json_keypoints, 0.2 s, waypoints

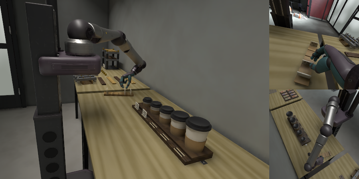R 423 327 64, -21 -35 -91, -94 34 9, 13, tips 15 32 124, 23 60 126, 6 61 125, -10 40 66, -22 39 59. Base. Camera -17 -851 448, 39 87 -30, 92 -39 7
{"arm": {"points": [448.6, 368.3, 173.7, 438.8, 321.3, 62.5, 407.7, 332.4, 65.5], "thumb": [15.3, 32.4, 124.5], "index": [23.4, 60.4, 125.6], "middle": [5.9, 60.6, 125.1], "ring": [-10.2, 40.2, 66.2], "little": [-21.8, 38.7, 59.4]}, "base": [0.0, 0.0, 0.000]}

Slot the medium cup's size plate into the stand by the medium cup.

{"arm": {"points": [447.8, 366.0, 159.7, 437.7, 319.1, 48.5, 407.2, 330.0, 51.5], "thumb": [15.5, 32.4, 124.5], "middle": [5.9, 60.5, 125.1], "ring": [-10.3, 40.2, 65.4], "little": [-21.5, 38.7, 59.4]}, "base": [-0.2, 0.0, 0.000]}
